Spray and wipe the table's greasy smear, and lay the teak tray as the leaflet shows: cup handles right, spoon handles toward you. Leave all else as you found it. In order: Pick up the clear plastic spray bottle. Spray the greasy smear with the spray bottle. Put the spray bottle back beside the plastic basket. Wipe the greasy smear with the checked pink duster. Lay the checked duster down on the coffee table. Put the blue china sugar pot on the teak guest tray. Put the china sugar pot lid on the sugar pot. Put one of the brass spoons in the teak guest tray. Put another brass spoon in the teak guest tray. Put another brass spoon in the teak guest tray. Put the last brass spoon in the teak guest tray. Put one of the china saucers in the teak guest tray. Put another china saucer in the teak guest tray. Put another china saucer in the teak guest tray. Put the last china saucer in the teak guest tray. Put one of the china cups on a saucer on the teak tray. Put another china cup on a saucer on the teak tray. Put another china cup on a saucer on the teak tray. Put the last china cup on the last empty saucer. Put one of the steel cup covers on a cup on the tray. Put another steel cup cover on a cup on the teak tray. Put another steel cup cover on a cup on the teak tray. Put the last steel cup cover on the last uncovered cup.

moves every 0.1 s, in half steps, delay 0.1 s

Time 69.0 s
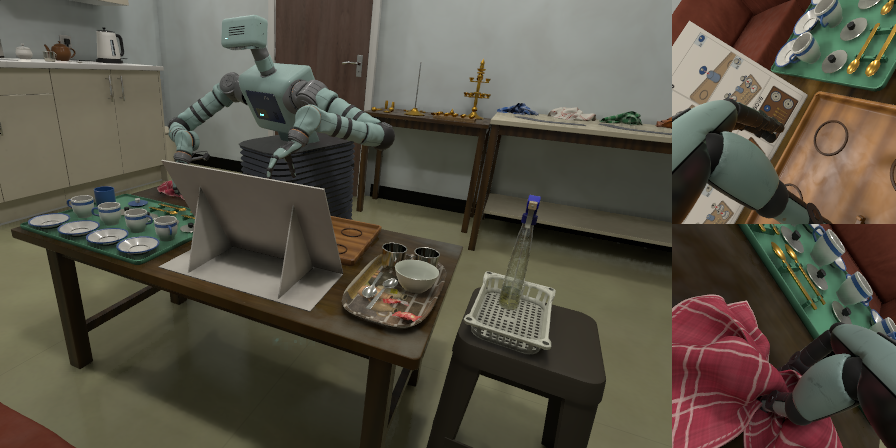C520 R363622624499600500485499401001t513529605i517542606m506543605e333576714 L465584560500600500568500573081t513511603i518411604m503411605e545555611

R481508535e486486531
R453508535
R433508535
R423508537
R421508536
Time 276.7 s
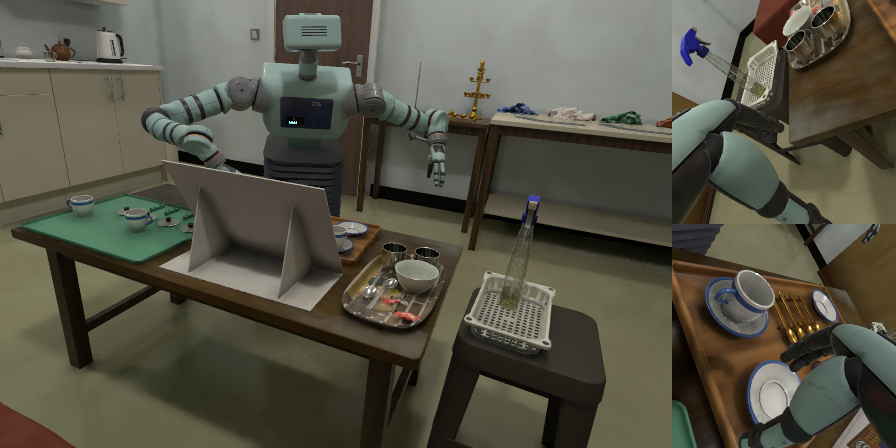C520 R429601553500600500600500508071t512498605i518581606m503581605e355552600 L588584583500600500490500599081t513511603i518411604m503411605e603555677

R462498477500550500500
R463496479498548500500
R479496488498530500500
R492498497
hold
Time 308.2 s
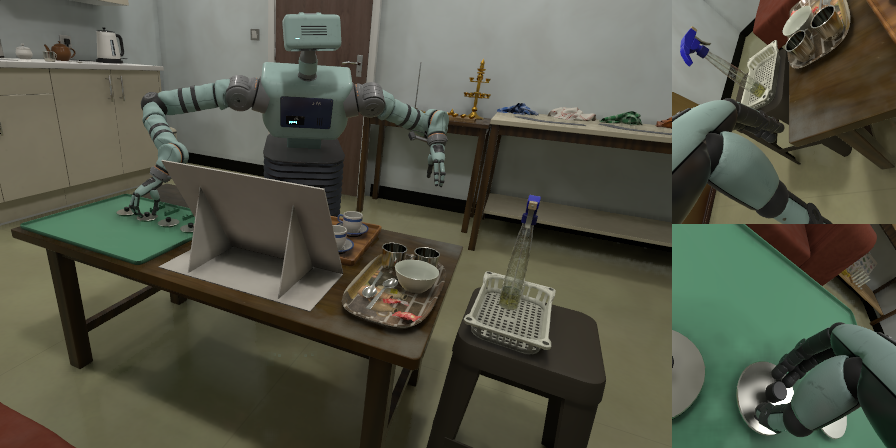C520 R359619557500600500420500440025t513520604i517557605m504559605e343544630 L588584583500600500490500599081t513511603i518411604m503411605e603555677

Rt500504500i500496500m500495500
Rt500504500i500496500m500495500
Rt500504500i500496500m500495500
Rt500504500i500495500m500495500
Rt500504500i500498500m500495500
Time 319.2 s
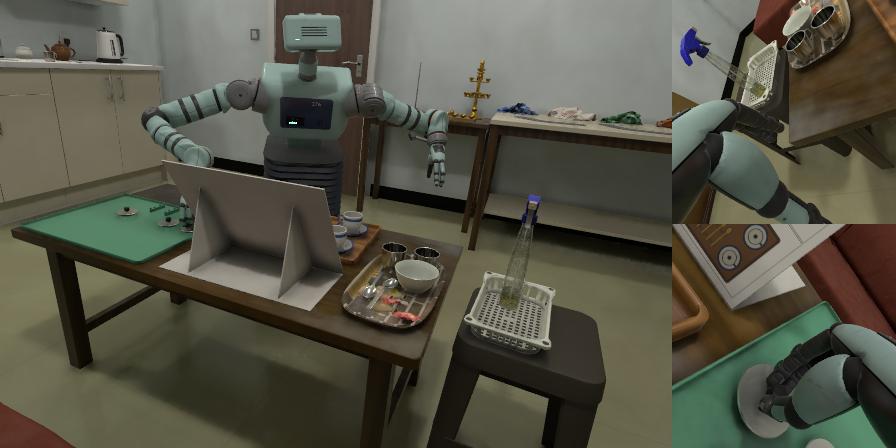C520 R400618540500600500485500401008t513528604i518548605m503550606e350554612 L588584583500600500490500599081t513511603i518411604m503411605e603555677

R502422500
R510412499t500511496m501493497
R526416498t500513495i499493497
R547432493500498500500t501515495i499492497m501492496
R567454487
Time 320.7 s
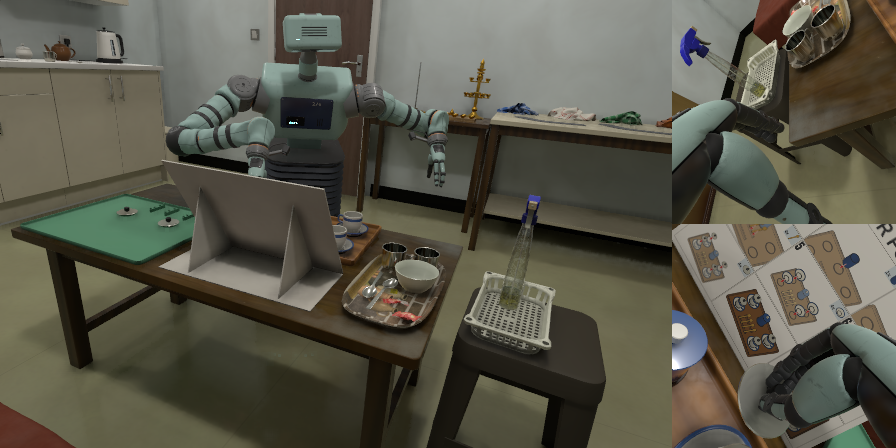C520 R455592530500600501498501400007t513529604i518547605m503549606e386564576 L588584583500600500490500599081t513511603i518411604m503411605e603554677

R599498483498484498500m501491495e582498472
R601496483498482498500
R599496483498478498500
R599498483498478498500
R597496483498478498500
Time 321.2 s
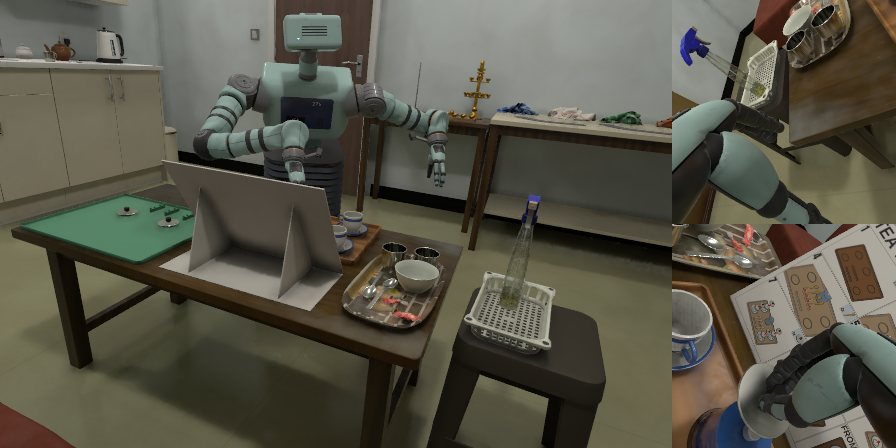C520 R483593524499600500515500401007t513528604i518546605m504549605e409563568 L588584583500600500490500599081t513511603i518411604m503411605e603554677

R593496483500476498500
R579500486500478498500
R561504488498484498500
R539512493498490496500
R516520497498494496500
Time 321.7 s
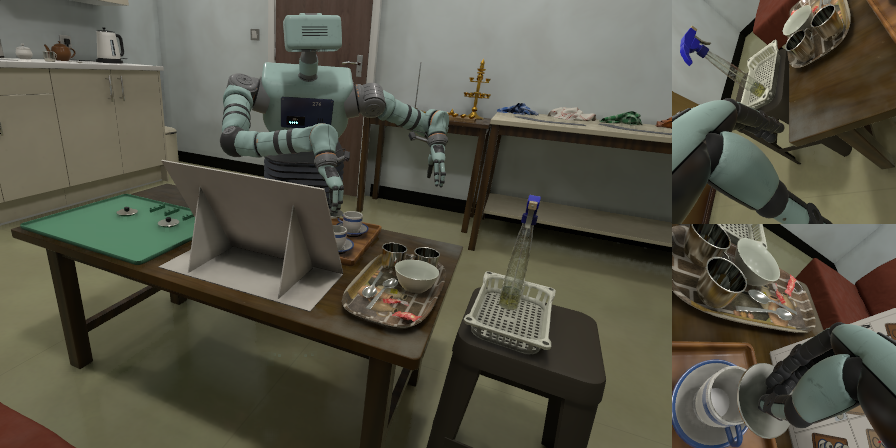C520 R507593520499600500534501406007t513528604i518546605m504549605e429559566 L588584583500600500490500599081t513511603i518411604m503411605e603554677

R502518498
R498508500t499510497i499497499m500492497
hold
hold
Rm501492496
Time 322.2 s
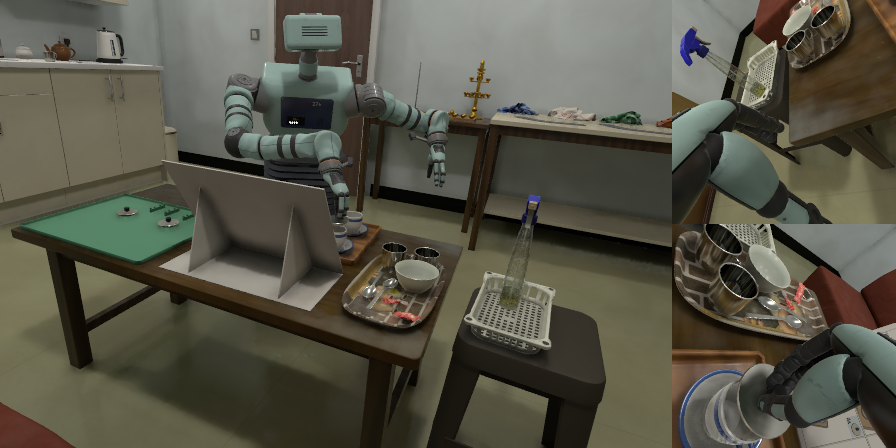C520 R510597519500600500537500407008t513528604i518547605m503549606e431560567 L588584583500600500490500599081t513511603i518411604m503411605e603554677

hold
hold
R496496502
hold
hold
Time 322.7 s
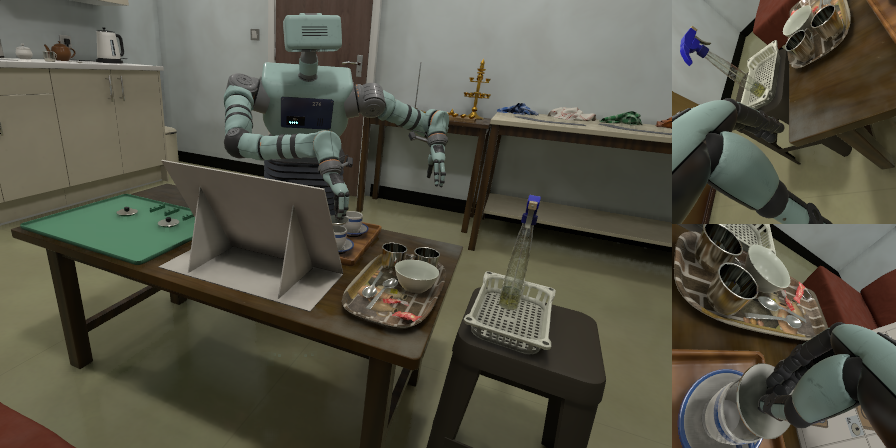C520 R510597519500600500537500407008t513528605i518547605m504549605e431560567 L588584583500600500490500599081t513511603i518411604m503411605e603554677

hold
R498508504500500504500
R500520506499500508500
R500522506e508502503
R498518504498500502500
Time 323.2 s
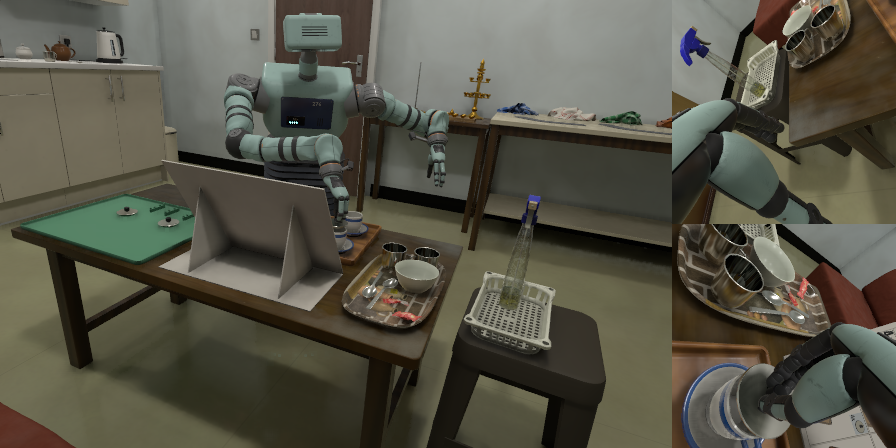C520 R510600520497600500537501407008t513528605i518547605m504549605e432561568 L588584583500600500490500599081t513511603i518411604m503411605e603554677

R498514502
R500510502
R498504502t498511496
hold
hold
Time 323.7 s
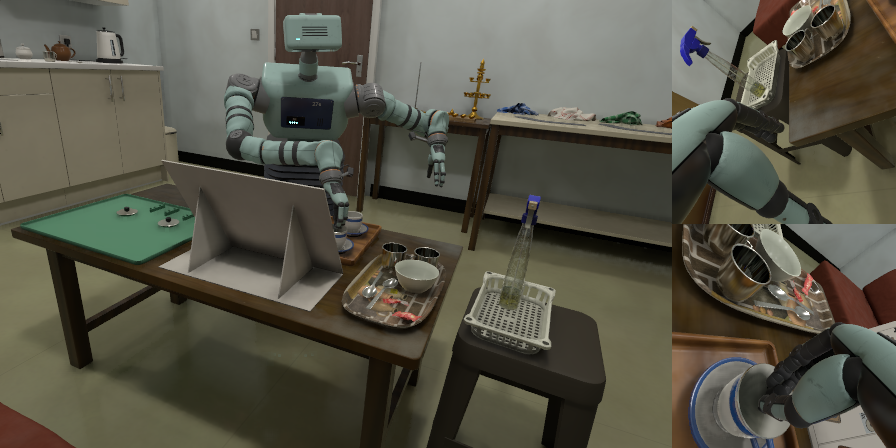C520 R510604520496600499537500407008t513528604i518547605m504549605e432562568 L588584583500600500490500599081t513511603i518411604m503411605e603554677

hold
Rt499505498i500498499m500496498
Rt501500500i500500501m500499500
Rt500499500i500501500m500501500
Rt500499500i500502500m500502500
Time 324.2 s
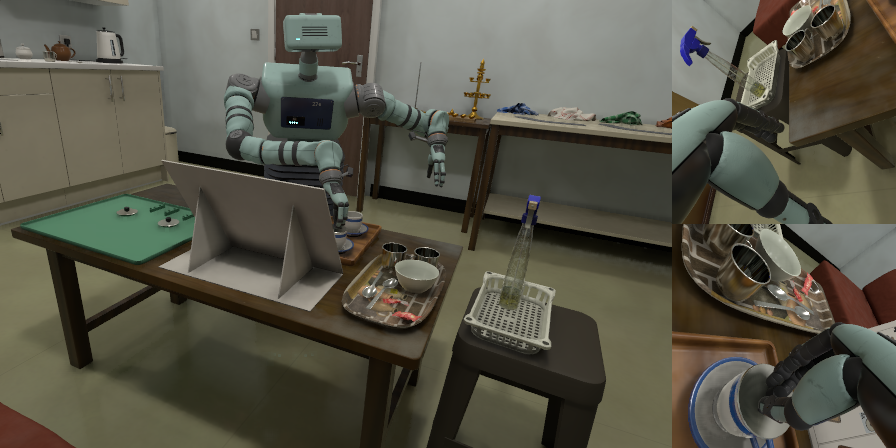C520 R510604520496600499537500407010t513526604i518548606m503550606e432562568 L588584583500600500490500599081t513511603i518411604m503411605e603554677

Rt500498500i500502500m500502500
Rt500498500i500503500m500503500
Rt500493500i500510500m500509500
Rt500492500i500512500m500510500
Rt500494500
hold
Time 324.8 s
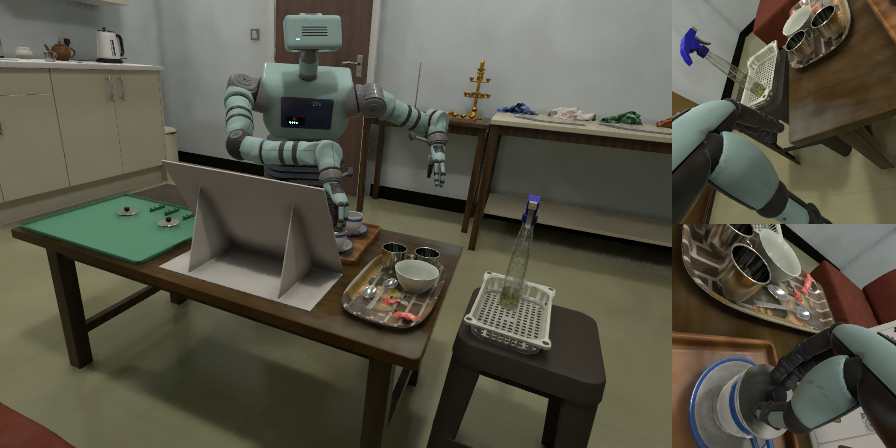C520 R510604520496600499537500407026t513520605i518557605m503558606e432562568 L588584583500600500490500599081t513511603i518411604m503411605e603554677

hold
hold
R500486502
R500466502
R496442502
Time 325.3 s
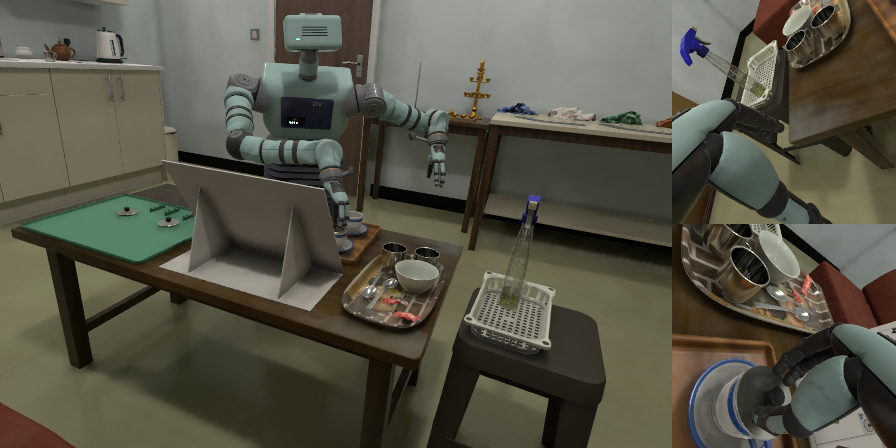C520 R510602520497600499536500407032t513517605i518562605m503562606e432562568 L588584583500600500490500599081t513511603i518411604m503411605e603554677

R490422503500498500500
R477420506500492500500
R457434511500486500500e453478485
R433454515502478498500
R410474520502472498500
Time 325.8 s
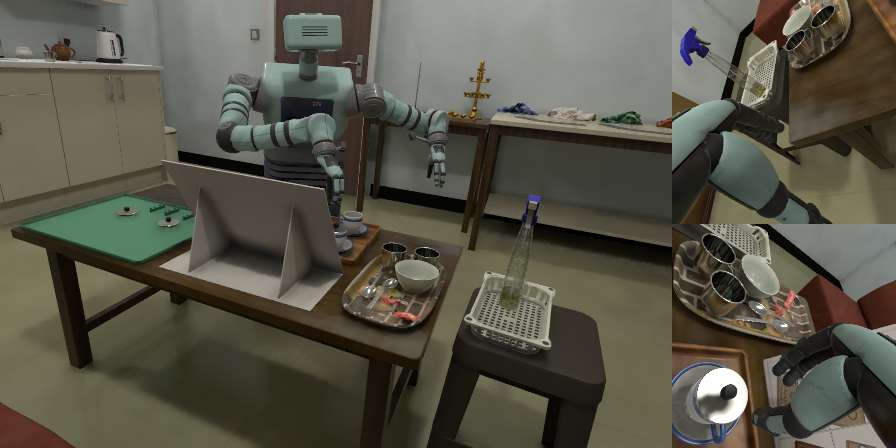C520 R503585521497600498544500410032t513517605i518562605m503562606e426556565 L588584583500600500490500599081t513511603i518411604m503411605e603554677

R396490523502470500500
R392496524502470500500
R390498524502470500500
R390498524502472500500
R390500524504474500500
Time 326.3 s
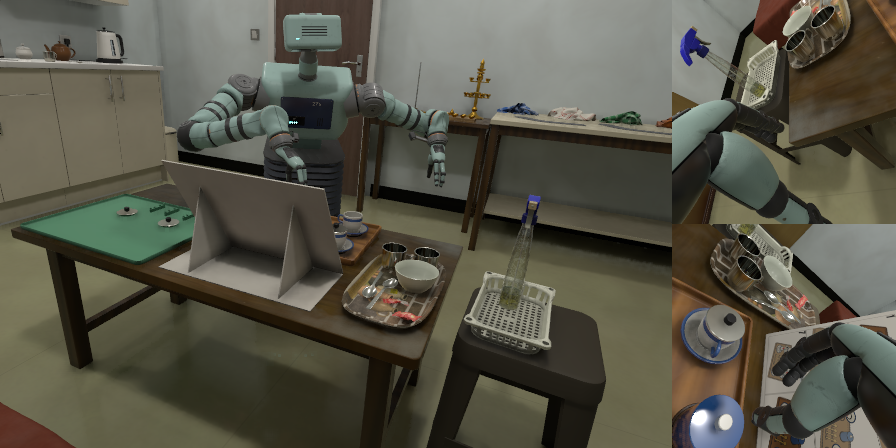C520 R475583527499600498567499426032t513517605i518562605m503562606e395558569 L588584583500600500490500599081t513511603i518411604m503411605e603554677

R390500524504474500500
R390498524502476500500
R390498524502478498500
R390500524502480500500
R390500524502482500500
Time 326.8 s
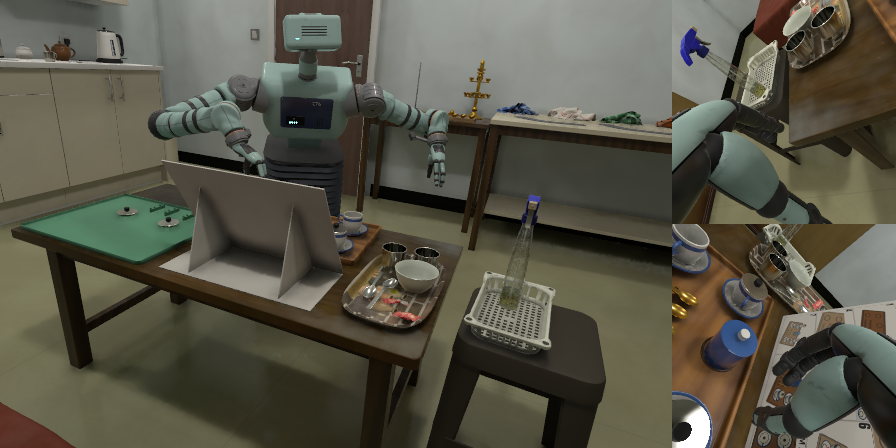C520 R446583534500600498582499442032t513517605i518562605m503562606e367553584 L588584583500600500490500599081t513511603i518411604m503411605e603554677

R390498524502484500500e435468572
R390498524502486500500
R390500524502488500500
R390500524502490500500
R390498524502492502500e470462562
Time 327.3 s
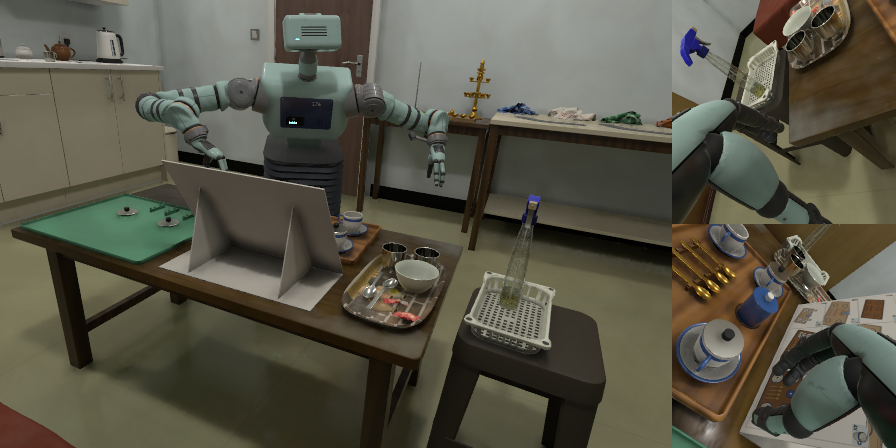C520 R416583541501600499589499454032t513517605i518562605m503562606e350542605 L588584583500600500490500599081t513511603i518411604m503411605e603555677

R390498524502492502500e476478560
R392506524502494502500
R396516525502496502500
R410532522
R429554517
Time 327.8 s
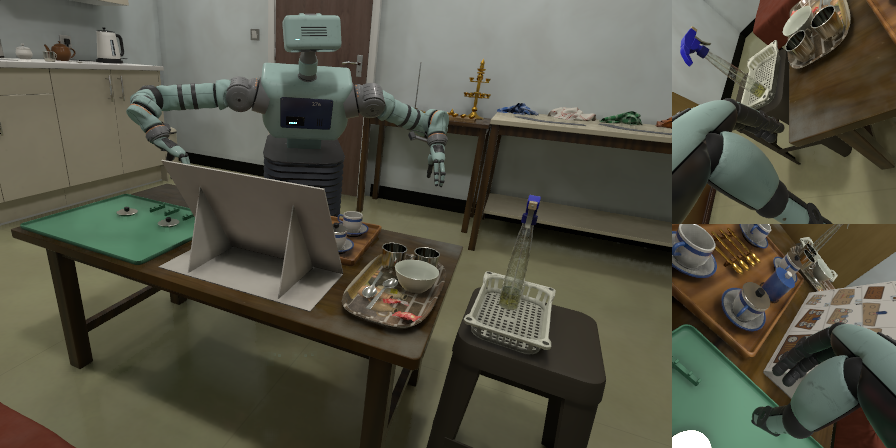C520 R388585547501600499591499459032t513517605i518562605m503562606e343538622 L588584583500600500490500599081t513511603i518411604m503411605e603555677

R451570513
R475580508500498500500
R492570503
R498548502500500502500
R498526502
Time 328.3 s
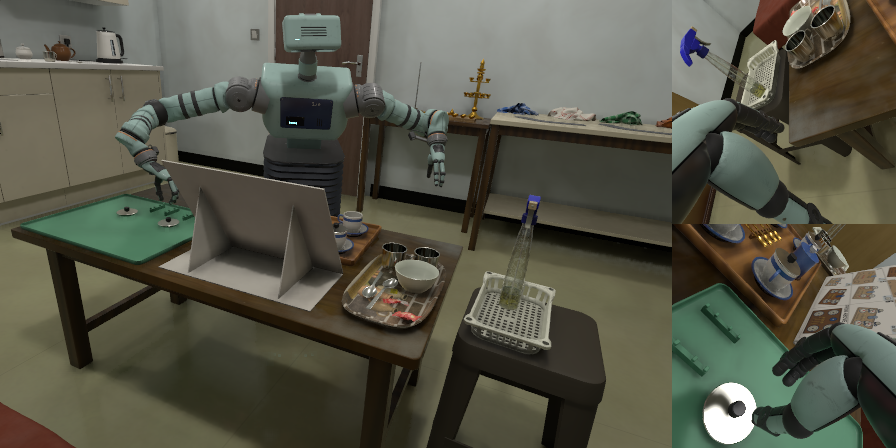C520 R379604549501600500592499460032t513517605i518562605m503562606e344550627 L588584583500600500490500599081t513511603i518411604m503411605e603555677

R500508502
hold
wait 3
R502496502
hold
hold
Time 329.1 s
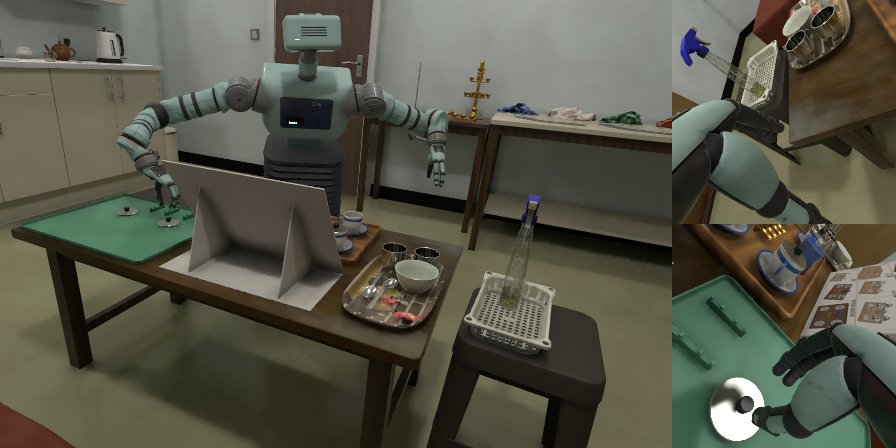C520 R379607549500600500592500460032t513517605i518562605m503562606e345552627 L588584583500600500490500599081t513511603i518411604m503411605e603554677

hold
R500516502
R500534502
R500540500
R500540500
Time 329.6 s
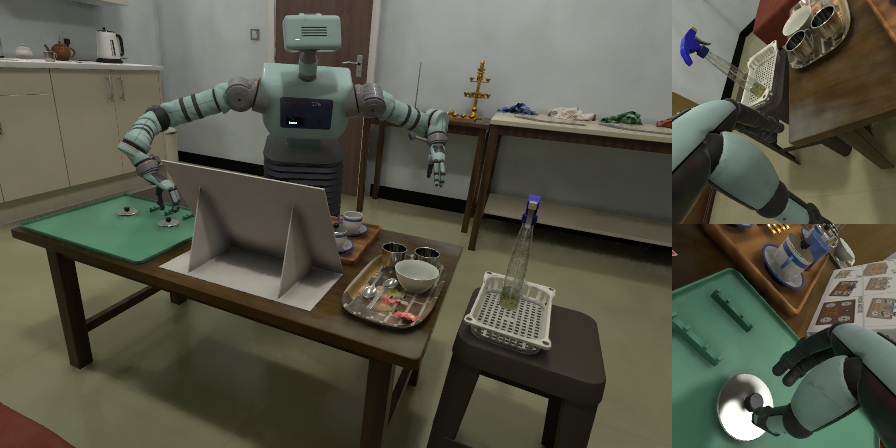C520 R379612549500600500592500460032t513517605i518562605m503562606e346554627 L588584583500600500490500599081t513511603i518411604m503411605e603554677

R500532502
R500520502
R502508502
hold
hold
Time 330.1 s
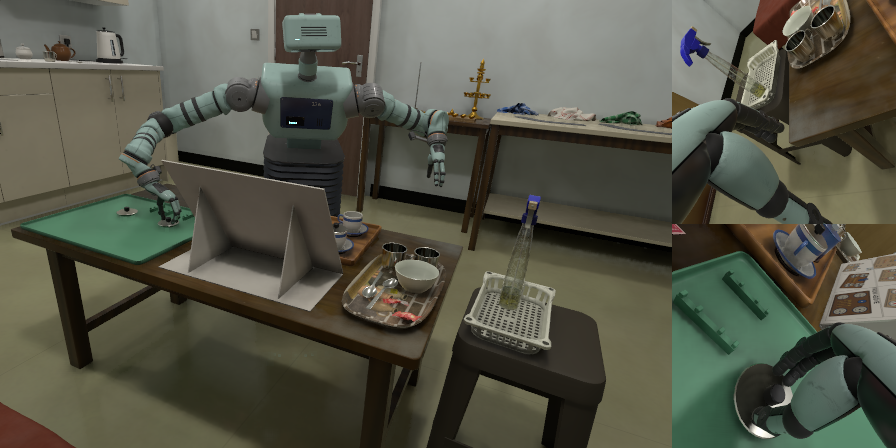C520 R380619549500600500592500460032t513517605i518562605m503562606e348560626 L588584583500600500490500599081t513511603i518411604m503411605e603554677

hold
Rt500506500i500495500m500494499
hold
Rt500506500i500495500m500494500
Rt500505500i500495500m500495500
Rt500504500i500495500m500495500
Rt500504500i500495500m500495500
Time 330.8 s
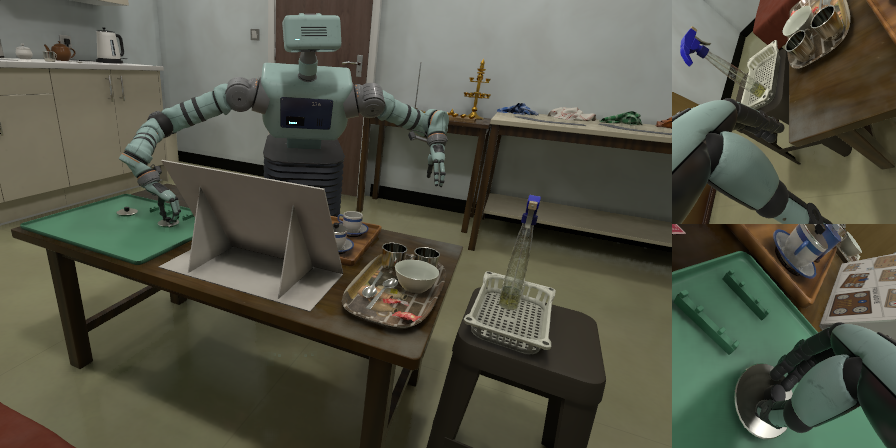C520 R380619549500600500592500460019t513524605i518556605m503555605e348560626 L588584583500600500490500599081t513511603i518411604m503411605e603554677

Rt500505500i500495500m500495500
Rt500505500i500495500m500495500
Rt499500500i500494500m500499500
Rt500505499i499497499m500498499
Rt501512496i499494497m500496498
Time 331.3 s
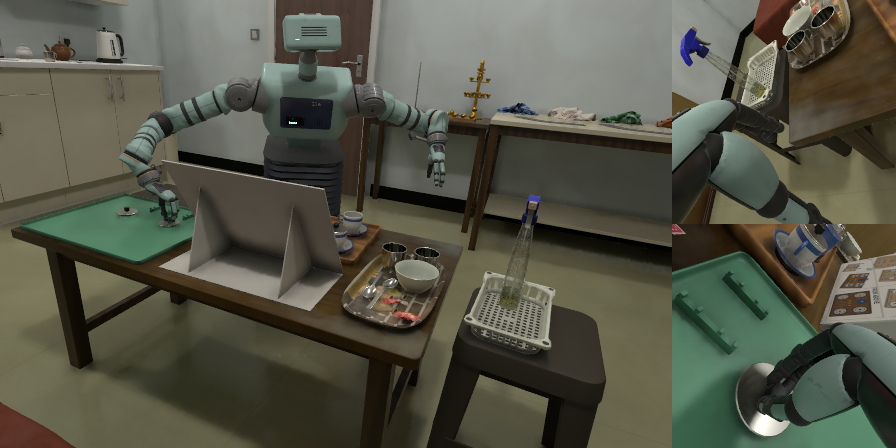C520 R380619549500600500592500460011t513527605i518549606m503550606e348560626 L588584583500600500490500599081t513511603i518411604m503411605e603554677

Rt502517494i499493496m500495497
R500486502t501513495i500494497m501496498
R500466502t501511496m501496498
R500440500i499493498
R502416500t500511497i499493498m500495498
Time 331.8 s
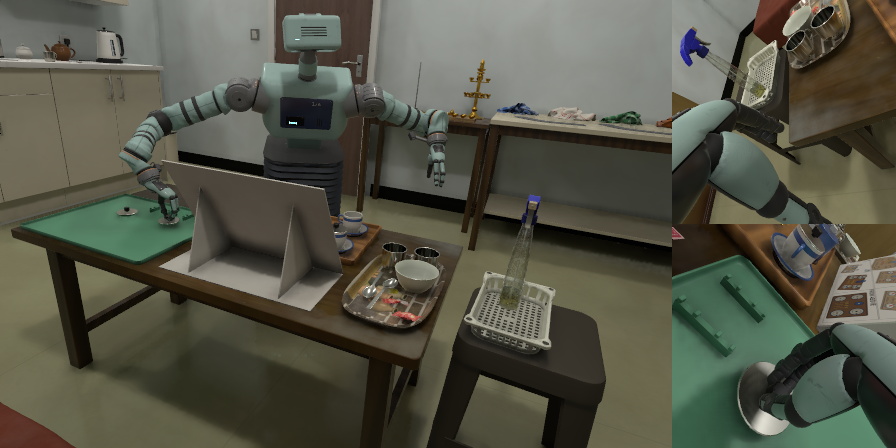C520 R379616549500600500592500460008t513529604i518549605m504550605e347558627 L588584583500600500490500599081t513511603i518411604m503411605e603554677

R514410503
R532416504t501513496i499491497m500494498
R554434504t501515494
R578458504t501516494i499490496m501494497
R596478505i500490496
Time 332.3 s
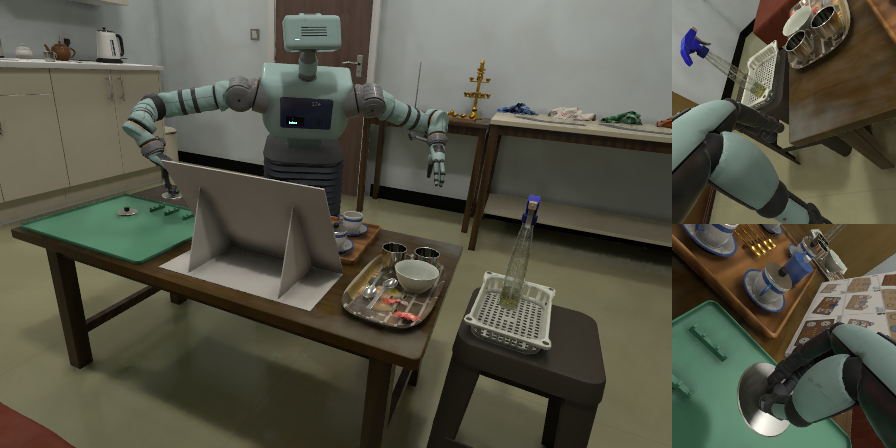C520 R386595549500600500592500460008t513529604i517549605m503550606e343544626 L588584583500600500490500599081t513511603i518411604m503411605e603554677

R604490505
R608494506
R610496504e524528442
R610496504e532544438
R610496506e541550435
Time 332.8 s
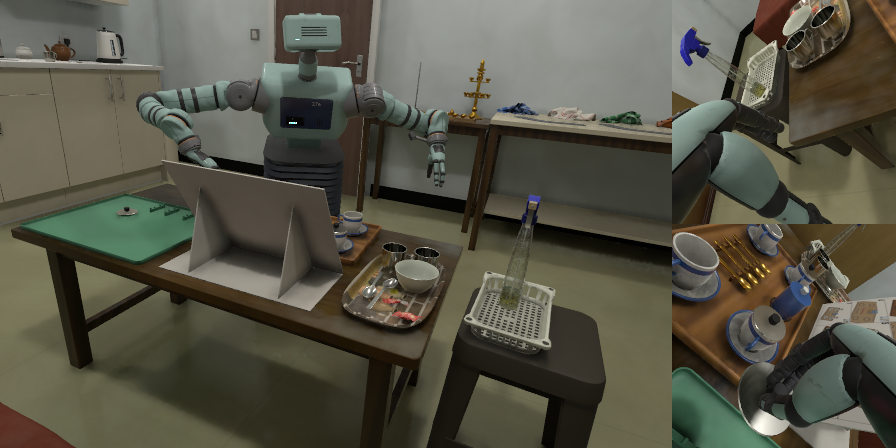C520 R415593550499600500592501460008t513529604i518548605m504550605e346544613 L588584583500600500490500599081t513511603i518411604m503411605e603554677

R610496506e549554431
R612496504e559556430
R612496504e569554429
R612496506e577550431
R612496506
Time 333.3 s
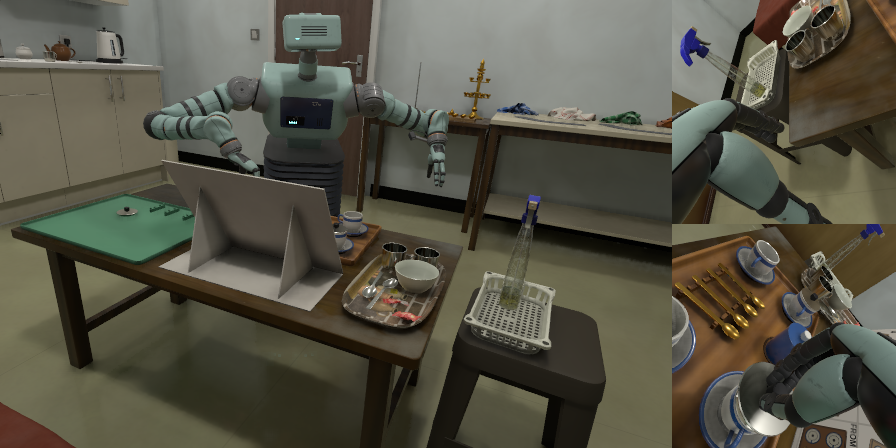C520 R445593550500600500592501460008t513529604i518548605m504550605e360557595 L588584583500600500490500599081t513511603i518411604m503411605e603554677

R612496504
R610496506
R610496506
R612496506
R612496506e609522466
